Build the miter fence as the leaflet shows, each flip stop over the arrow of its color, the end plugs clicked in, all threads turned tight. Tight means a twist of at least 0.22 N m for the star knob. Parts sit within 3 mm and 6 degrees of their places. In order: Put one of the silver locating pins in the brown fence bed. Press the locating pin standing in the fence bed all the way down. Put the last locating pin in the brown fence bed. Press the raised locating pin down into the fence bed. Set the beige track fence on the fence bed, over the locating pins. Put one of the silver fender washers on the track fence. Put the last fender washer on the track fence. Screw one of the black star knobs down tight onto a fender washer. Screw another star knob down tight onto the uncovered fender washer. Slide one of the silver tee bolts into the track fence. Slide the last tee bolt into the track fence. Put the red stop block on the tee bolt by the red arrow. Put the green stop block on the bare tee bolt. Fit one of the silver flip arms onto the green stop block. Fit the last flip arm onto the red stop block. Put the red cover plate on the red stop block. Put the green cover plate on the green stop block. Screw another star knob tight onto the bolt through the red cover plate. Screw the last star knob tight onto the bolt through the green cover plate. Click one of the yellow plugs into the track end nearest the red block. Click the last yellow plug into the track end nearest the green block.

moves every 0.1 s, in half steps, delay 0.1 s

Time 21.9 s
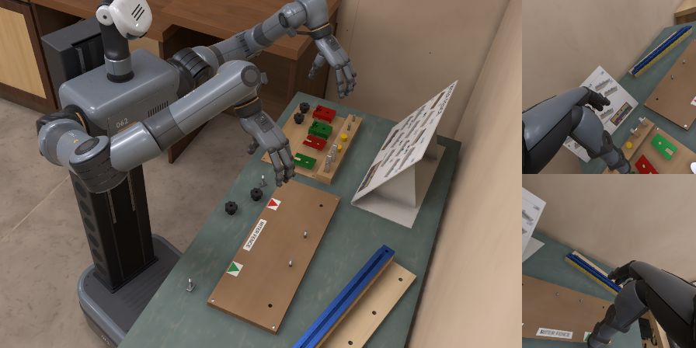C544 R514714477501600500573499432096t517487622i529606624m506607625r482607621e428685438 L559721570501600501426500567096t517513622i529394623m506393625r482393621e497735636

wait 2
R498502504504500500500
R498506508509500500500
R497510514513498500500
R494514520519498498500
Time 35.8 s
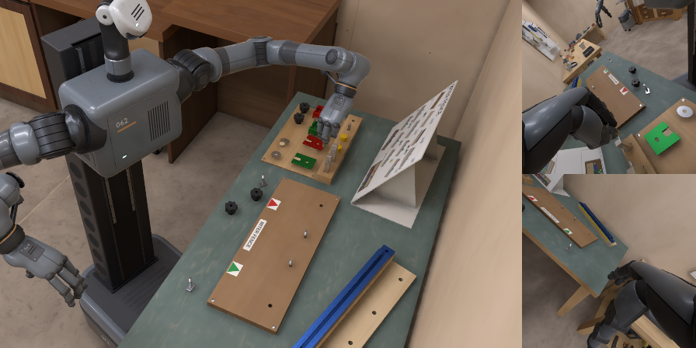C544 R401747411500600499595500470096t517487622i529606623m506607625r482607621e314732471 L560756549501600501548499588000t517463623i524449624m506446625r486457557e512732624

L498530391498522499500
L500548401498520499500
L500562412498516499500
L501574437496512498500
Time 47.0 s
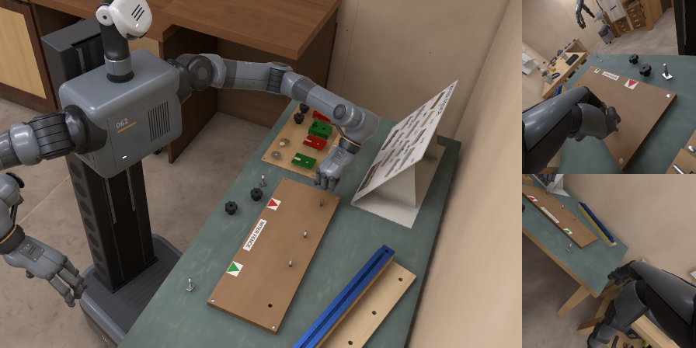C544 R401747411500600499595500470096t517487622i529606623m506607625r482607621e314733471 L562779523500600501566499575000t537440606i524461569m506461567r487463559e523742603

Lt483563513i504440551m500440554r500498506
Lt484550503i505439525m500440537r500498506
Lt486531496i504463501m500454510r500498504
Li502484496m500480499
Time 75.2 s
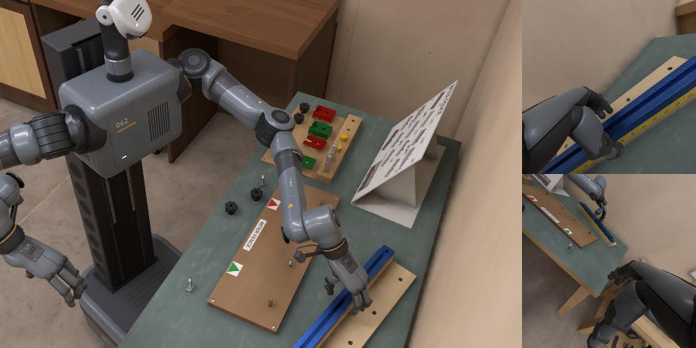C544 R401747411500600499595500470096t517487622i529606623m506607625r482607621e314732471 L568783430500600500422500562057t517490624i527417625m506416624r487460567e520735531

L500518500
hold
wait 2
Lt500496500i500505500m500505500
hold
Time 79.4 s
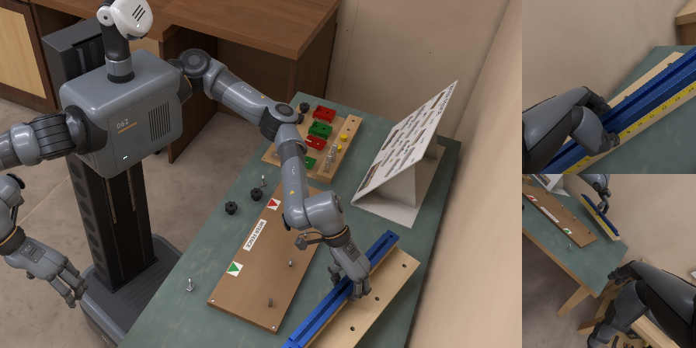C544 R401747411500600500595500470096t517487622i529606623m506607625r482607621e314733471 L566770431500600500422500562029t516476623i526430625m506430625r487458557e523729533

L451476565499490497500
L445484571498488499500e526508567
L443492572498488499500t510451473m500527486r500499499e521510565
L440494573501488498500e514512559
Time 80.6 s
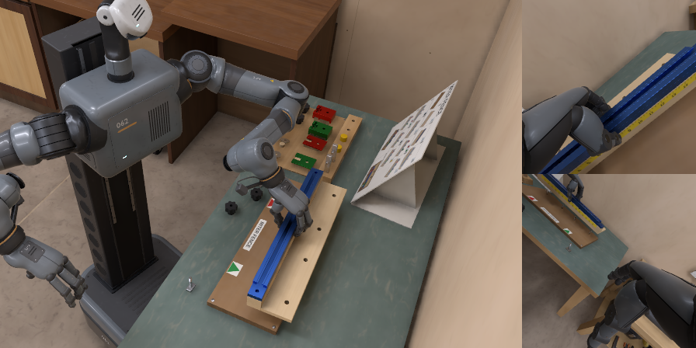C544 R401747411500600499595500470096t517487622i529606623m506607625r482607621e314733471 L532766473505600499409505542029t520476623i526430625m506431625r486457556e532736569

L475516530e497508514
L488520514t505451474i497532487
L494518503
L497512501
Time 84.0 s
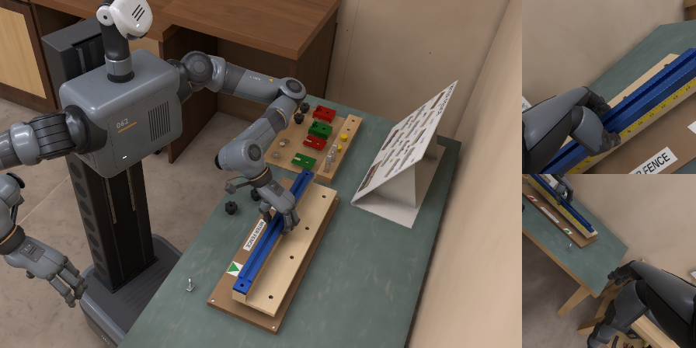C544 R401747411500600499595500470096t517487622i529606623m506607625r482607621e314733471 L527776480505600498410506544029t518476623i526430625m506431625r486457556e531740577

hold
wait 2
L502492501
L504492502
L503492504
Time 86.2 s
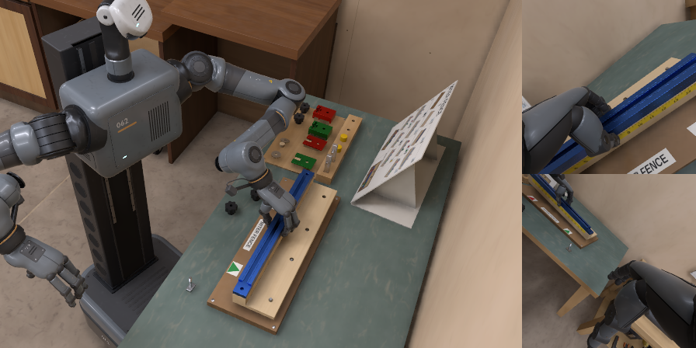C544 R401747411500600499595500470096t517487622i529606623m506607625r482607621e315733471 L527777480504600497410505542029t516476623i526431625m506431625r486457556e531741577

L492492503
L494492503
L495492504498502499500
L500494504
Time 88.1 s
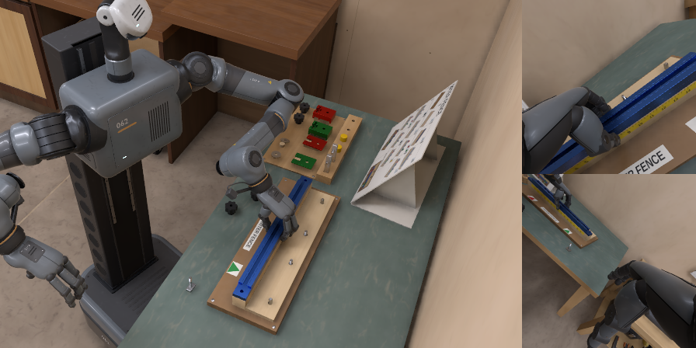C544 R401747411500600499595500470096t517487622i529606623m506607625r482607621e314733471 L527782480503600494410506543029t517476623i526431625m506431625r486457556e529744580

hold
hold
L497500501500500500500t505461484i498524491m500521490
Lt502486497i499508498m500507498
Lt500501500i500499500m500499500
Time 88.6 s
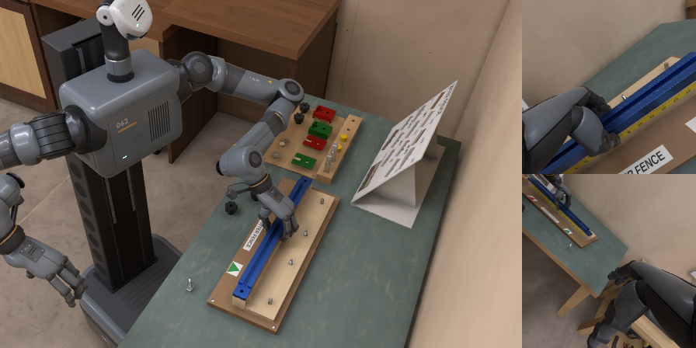C544 R401747411500600499595500470096t517487622i529606623m506607625r482607621e314733471 L527782480503600494410506542029t517476623i526430625m506431625r486457556e530743580

Lt500501500i500499500m500499500
Lt500501500i500499500m500499500
Lt500502500i500499500m500499500
Lt500506499i500496499m500495499r500501502
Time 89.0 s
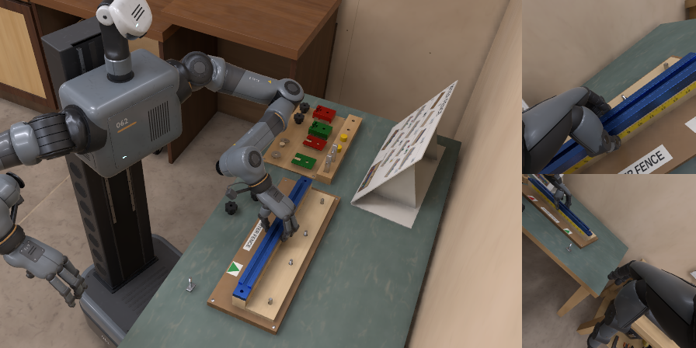C544 R401747411500600499595500470096t517487622i529606623m506607625r482607621e314733471 L526782480503600494410506542035t517479624i526428625m506428625r486457556e530743580

Lt500507500i501493499m500492499r500501505
Lt500504500r500501505
L502500501t500500501i500499500m500499500r500501505
Lt500498500m500503500r500501505
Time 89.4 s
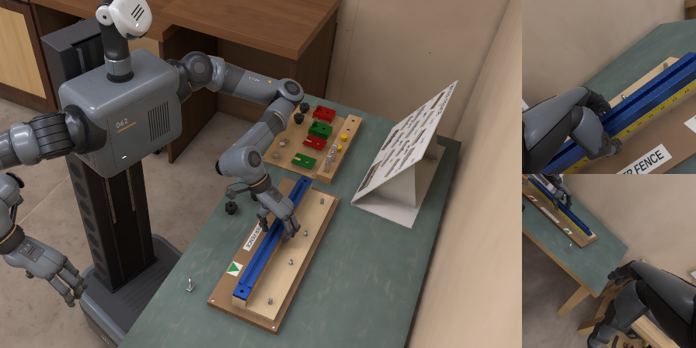C544 R401747411500600499595500470096t517487622i529606623m506607625r482607621e314733471 L526782480503600494410506542047t517485623i526421624m506421624r487458561e530743580

Lr500501505
hold
Li500501500
hold
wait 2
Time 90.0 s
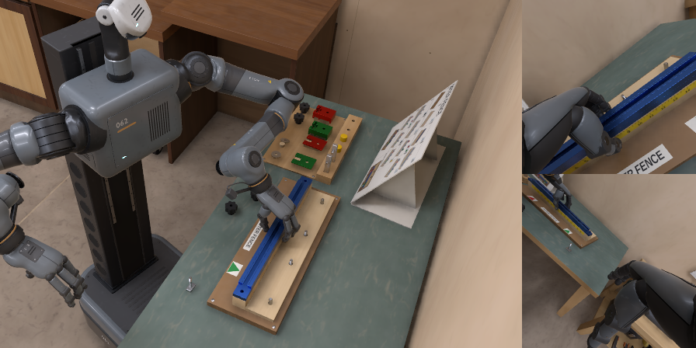C544 R401747411500600499595500470096t517487622i529606623m506607625r482607621e314733471 L526782480503600494410506542042t517482623i526424625m506424624r487459566e530743580

L500500500
L501502498
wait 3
L501480503
L501460503
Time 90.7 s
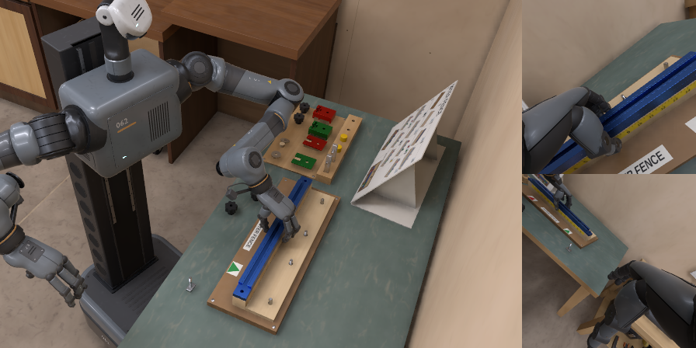C544 R401747411500600499595500470096t517487622i529606623m506607625r482607621e314733471 L527783480503600494410506542042t517482623i526424625m506424624r487459566e530743580

L500454500
L500458500
L500474500
hold
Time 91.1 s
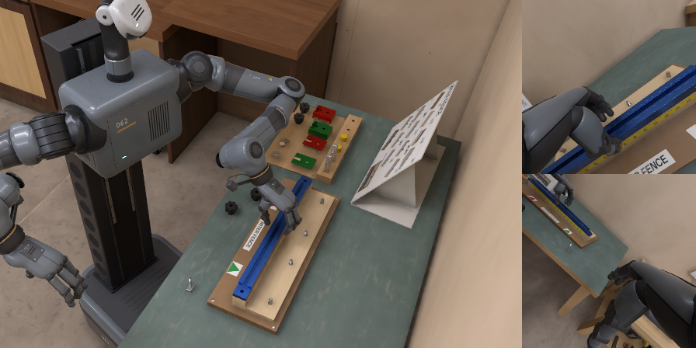C544 R401747411500600499595500470096t517487622i529606623m506607625r482607621e314733471 L527774480503600493410506542042t517482623i526424625m506424624r487459566e531740579

hold
hold
Lt500501500i500498500
Lt500507502i501491502m500509497
Lt500518501i502481501m500524480
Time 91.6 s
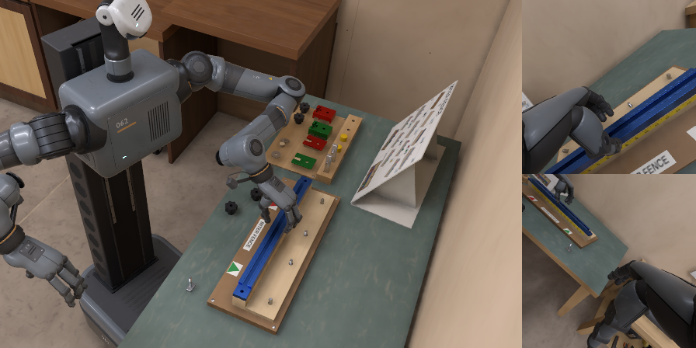C544 R401747411500600499595500470096t517487622i529606623m506607625r482607621e314733471 L527773480503600494410506542043t517483623i526423625m506424624r487459566e531740579

Lt500525499i502476499m500531460
Lt500523497i502480497m500522461
Lm500507475
Lm500502490
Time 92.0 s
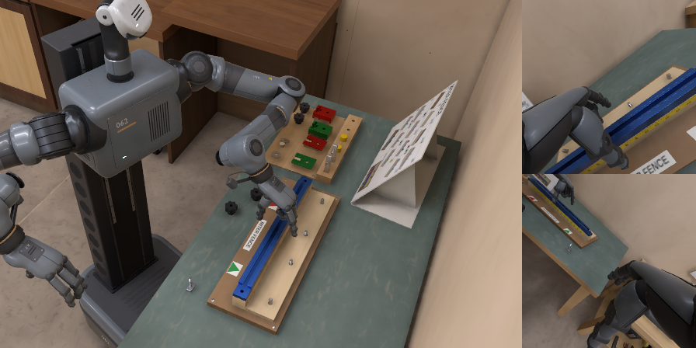C544 R401747411500600499595500470096t517487622i529606623m506607625r482607621e314733471 L527773480503600494410506542066t516509623i529397624m506456584r487459566e531740579

Lm500501494
Lm500501495
B500500501
B500500510
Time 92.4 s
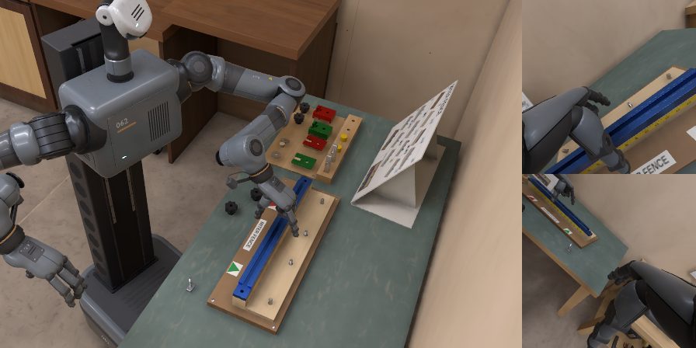C544 R401747411500600499595500470096t517487622i529606623m506607625r482607621e314733471 L527773480503600494410506542070t516512622i529395623m506457576r487459566e531740579

B500500527
L501500503 B500500546
R505498503 B500500557
R505498503 L504500505 B500500556
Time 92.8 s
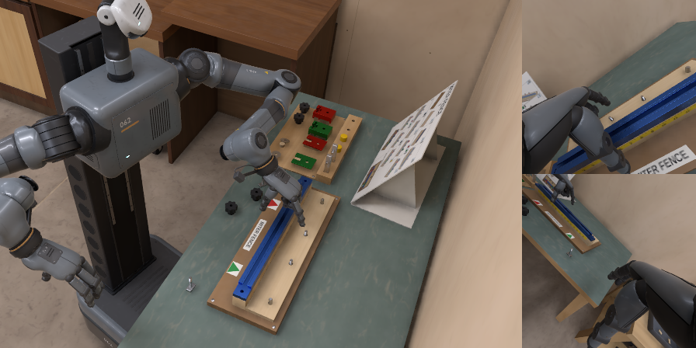C544 R413747411500600499598500479096t517487622i529606623m506607625r482607621e320733465 L532773491504600494406506534070t516512622i529395623m506457575r487459566e528740587

B500500547
B500500529
L497498496 B500500511
R495502497 L496500495
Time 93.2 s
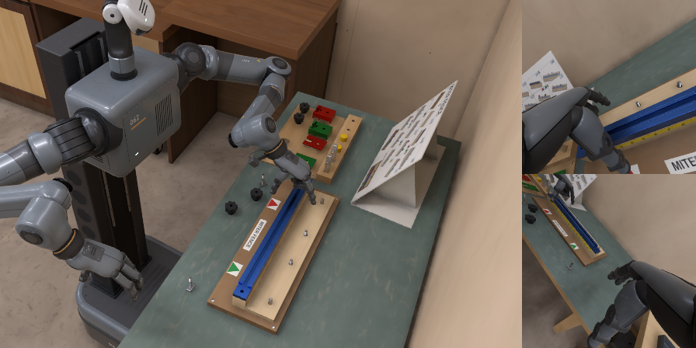C544 R430747413500600499600500492096t517487622i529606623m506607625r482607621e333732452 L538773508504600494403506522070t516512622i529395623m506457575r487459566e521740605

L497500496
hold
hold
hold
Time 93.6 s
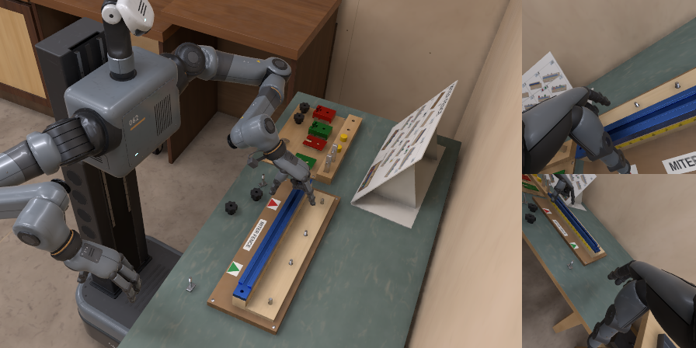C544 R429747412500600499600500491096t517487622i529606623m506607625r482607621e332733453 L538773506504600494403506522070t516512622i529395623m506457575r487459566e521740604

hold
L507486508500508500500t500492502i499506502
L514474516503518499500t501486502i499513502
L522476527503528499500t500484499i498516499
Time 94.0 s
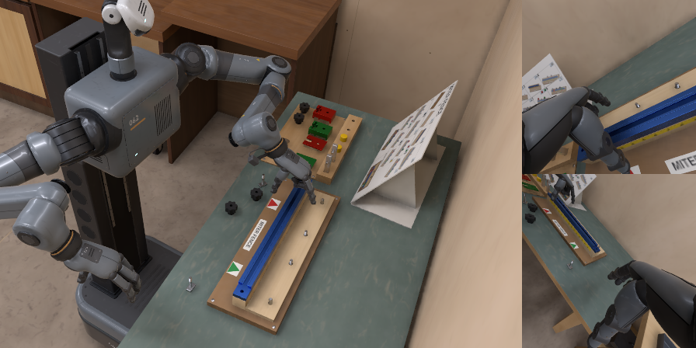C544 R429747412500600499600500491096t517487622i529606623m506607625r482607621e332733453 L539771507504600495404506527066t517509623i529398624m506457575r487459566e521739605

L528486533503534499500t500487495i499512497
L530494533504538497500t500489489i499509490
L528498533505538498500t500488486i499511486
L528500533504538497500t500489489i499511488
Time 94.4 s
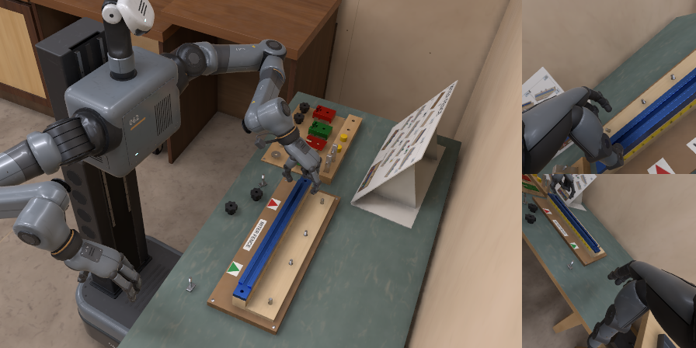C544 R429747413500600499600500491096t517487622i529606623m506607625r482607621e332733453 L545768514504600497414506551038t517491616i527416619m506457575r487459566e517732617

L528500533504538497500t500497500i500503500
L525500533504536497500t501487497i499512497m500500498r500500498
L525500533502536496500t500499498i500502498m500499500r500500501e474454536
L525500533502538496500t500501496i500499495
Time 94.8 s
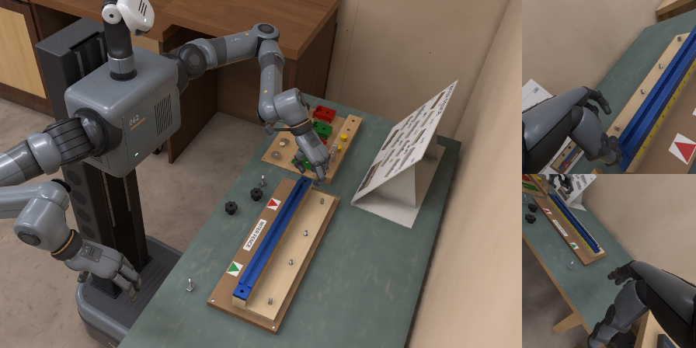C544 R429747412500600499600500491096t517487622i529606623m506607625r482607621e332733453 L551768522506600498432505573020t517479610i526428612m506457574r487459565e512724628

L523500534504538497500t500502498i500498498m500500501r500500501
L521502533504538497500t500502500i500499500
L519502532502538496500
L518500534502538496500
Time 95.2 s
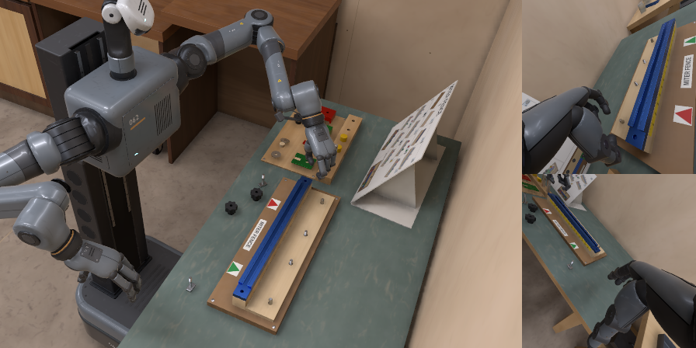C544 R429747412500600499600500491096t517487622i529606623m506607625r482607621e332732453 L556768529508600498456505590023t517481607i526426609m506456575r487459567e507715633

L516500535502538496500
L514500534502538496500
L512502533502538496500
L511500535500538496500
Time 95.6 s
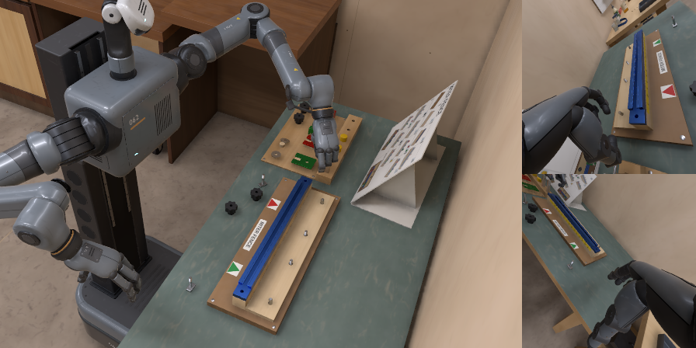C544 R429747412500600499600500491096t517487622i529606623m506607625r482607621e332732453 L559767536510599497483505598024t517482608i526426609m506456575r487459566e504711635

L508500536499540497500
L505500534499540497500
L503500533500538496500
L503500533500538496500
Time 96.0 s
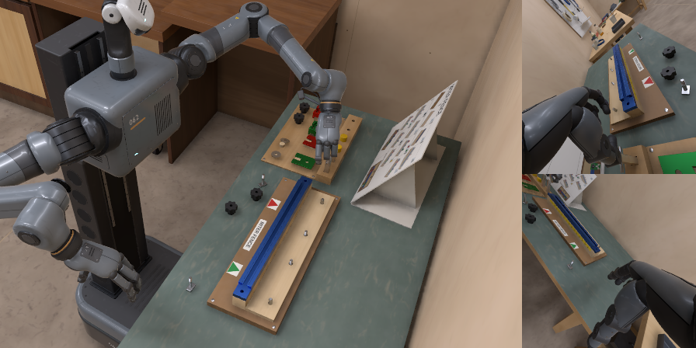C544 R429747412500600499600500491096t517487622i529606623m506607625r482607621e332732453 L561767544512599493512506599024t517482608i526426609m506456575r487459566e504711636

L500500534500538496500
L498500535499538497500
L498500535499538497500
L496500534497538496500
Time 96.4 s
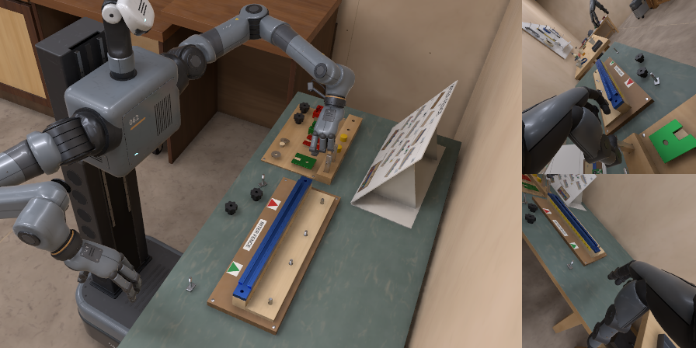C544 R429747412500600499600500491096t517487622i529606623m506607625r482607621e332732453 L561767551512599489540505592024t517482608i526426609m506456575r487459566e504712636

L494500533497538496500e505498496
L491500534497538496500e501500498
L489498535497538496500e500504500
L486502536499538497500
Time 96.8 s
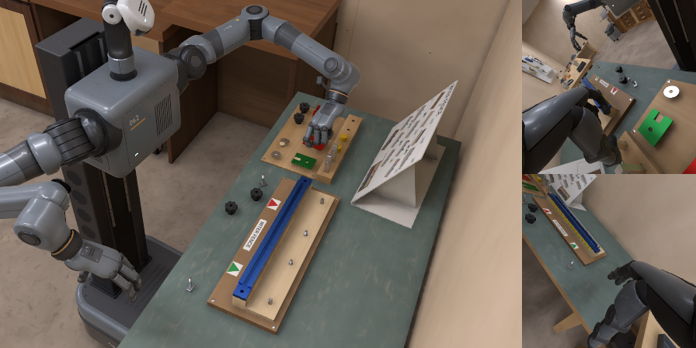C544 R429747412500600499600500491096t517487622i529606623m506607625r482607621e332733453 L559767558512598483564505576024t517482608i526426609m506456575r487459566e504713636

L486500536499538497500
L484502535496538498500
L483502534496538498500
L481504533498536499500
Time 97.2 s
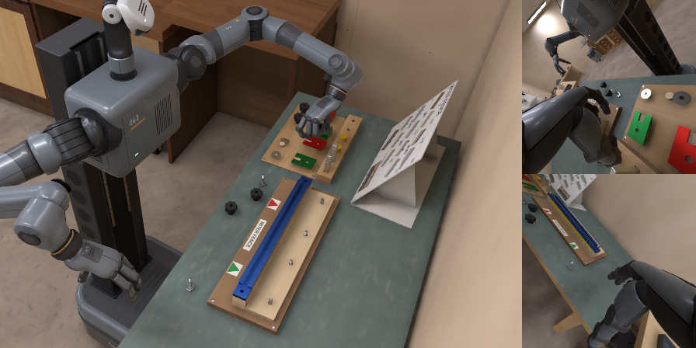C544 R429747412500600499600500491096t517487622i529606623m506607625r482607621e332733453 L555767566508597478584505554024t517482608i526426609m506456575r487459566e504714636

L478504534498536499500
L475506535496538498500
L476506533496538500500
L476508533496538500500
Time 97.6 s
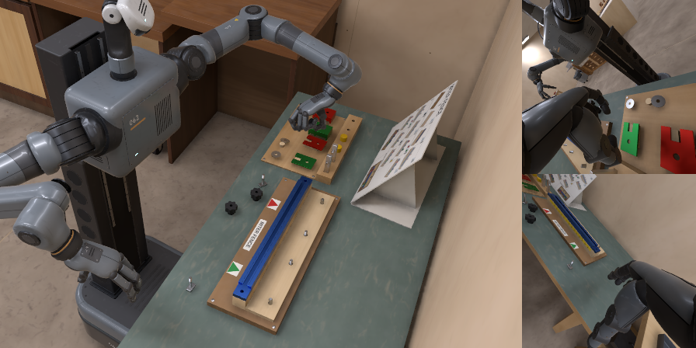C544 R429747412500600499600500491096t517487622i529606623m506607625r482607621e332733453 L550768573503597475596505528024t517482608i526426609m506456575r487459566e503714637

L474512534496538500500
L471514534497536501500
L472516533497536501500
L472520533497538501500
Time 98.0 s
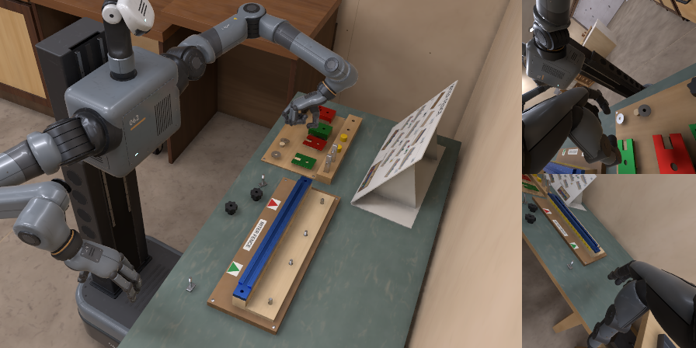C544 R429747412500600499600500491096t517487622i529606623m506607625r482607621e332733453 L544771580495596472600505500024t517482608i526426609m506456575r487459566e502713638

L470526532496538500500
L469540534495536502500e494488503
L470552532497534501500e496496503
L479556519497524501500e502514501
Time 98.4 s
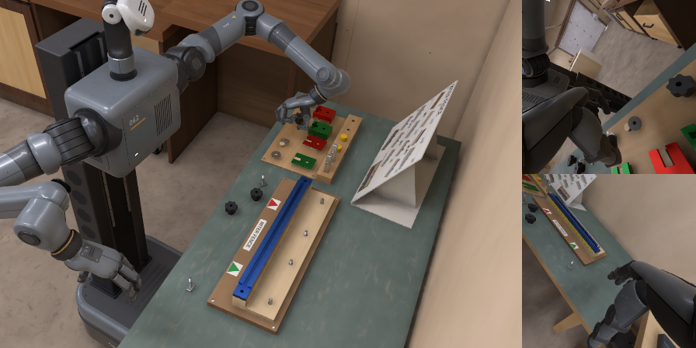C544 R429747412500600499600500491096t517487622i529606623m506607625r482607621e332733453 L537778588486595472596506472024t517482608i526426609m506456575r487459566e500711639

L488554510499514502500e504526500
L496532503e502522501
Le500504500
L500500500
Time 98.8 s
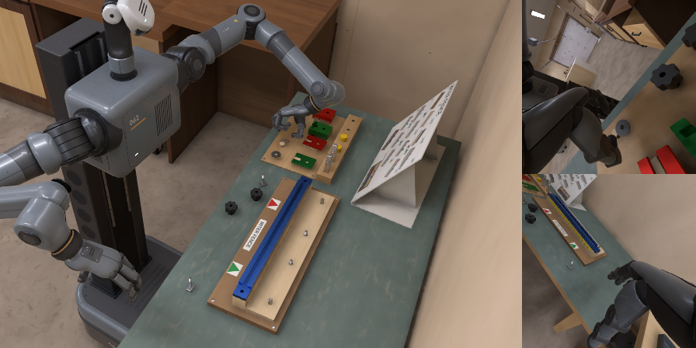C544 R429747412500600499600500491096t517487622i529606623m506607625r482607621e332733453 L535787590483595473593506463024t517482608i526426609m506456575r487459566e500715640

hold
hold
hold
L500516500501500498500
L500530500
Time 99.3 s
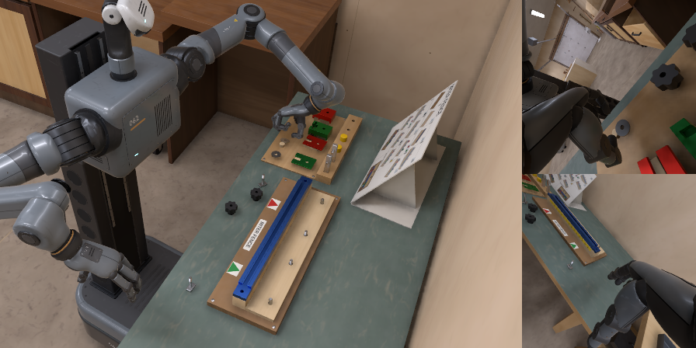C544 R429747412500600499600500491096t517487622i529606623m506607625r482607621e332733453 L535787590483595473593506463024t517482608i526426609m506456575r487459566e500714640

L498534499
L500530500499502497500
L498518499
hold
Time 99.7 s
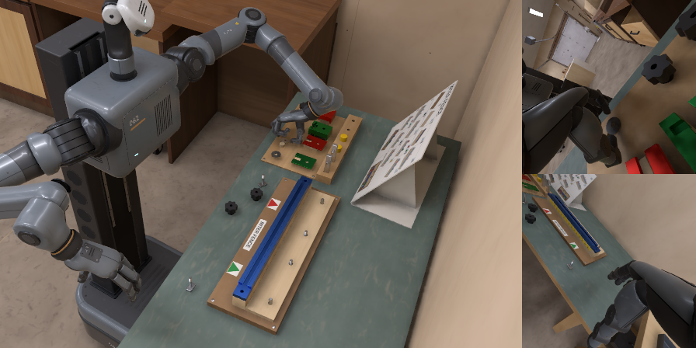C544 R429747412500600499600500491096t517487622i529606623m506607625r482607621e332733453 L535794590484595473593505463024t517482608i526426609m506456575r487459566e501718639

hold
hold
Lt500495500i500505500
hold
Li500505500
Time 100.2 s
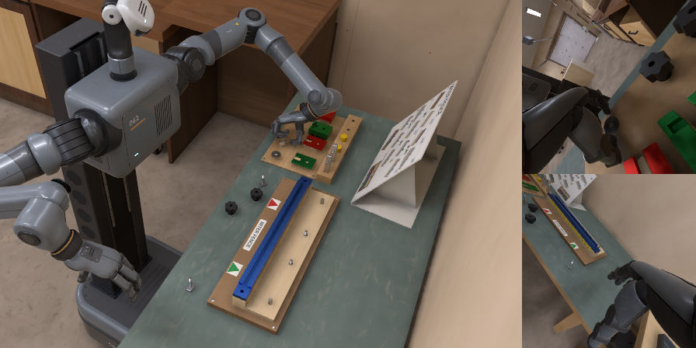C544 R429747412500600499600500491096t517487622i529606623m506607625r482607621e332733453 L535795590484595473592504462023t517481608i526427609m506456575r487459566e501718639

L500500500i500505500
Lt500498500i500505500
Li500505500
Lt500497500i500505500
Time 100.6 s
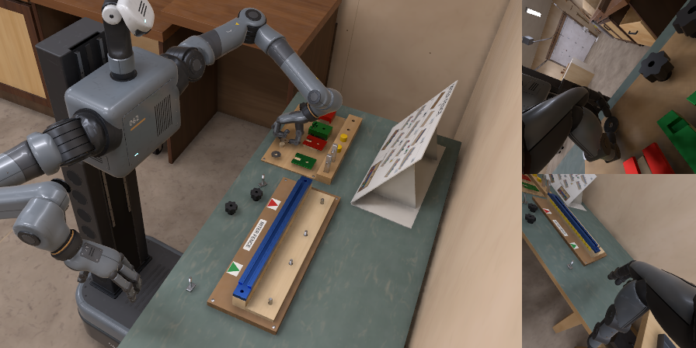C544 R429747412500600499600500491096t517487622i529606623m506607625r482607621e332733453 L535795590484595473592504462015t517476608i526434609m506456575r487459566e501718639

Lt500500499i500502499
Lt501498499i500504498m500500497r500500498
Lr500500497
L500492500t501496499i500505498m500500497
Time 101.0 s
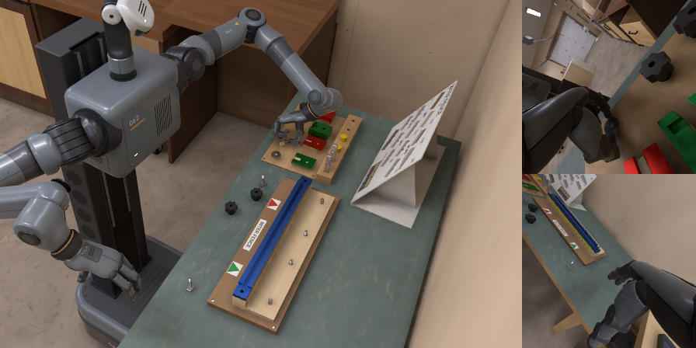C544 R429747412500600499600500491096t517487622i529606623m506607625r482607621e332733453 L535794590485595473592504462014t517476608i526435609m506456574r487459566e501718639

L500478500t500496499m500500497r500500497
L500476500m500500497r500500497
L500486500m500500497
Lm500500497r500500497
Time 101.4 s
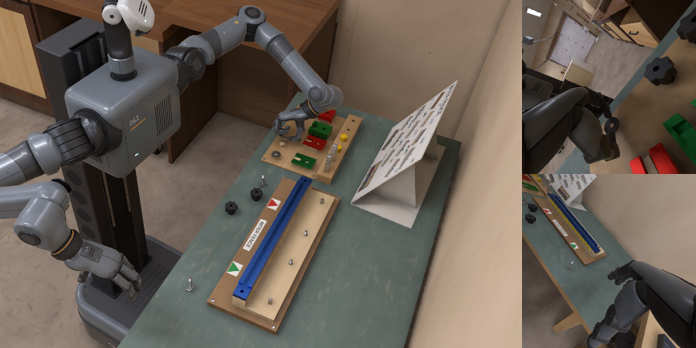C544 R429747412500600499600500491096t517487622i529606623m506607625r482607621e332733453 L535791590485595473593504462013t517475608i526435610m506456570r487459562e500716640

hold
Lm500500497r500499498
hold
hold
